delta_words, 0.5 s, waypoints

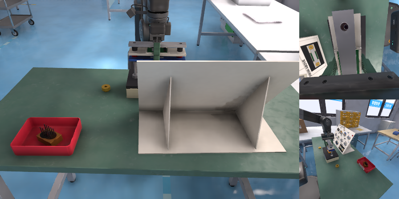R 30 334 743, 1 100 0, 3 0 100, 56. Base. Camera 485, 1 58 81, 100 -1 0

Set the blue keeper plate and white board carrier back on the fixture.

R left 1 down 10 near 2 tipaway 3 close 16
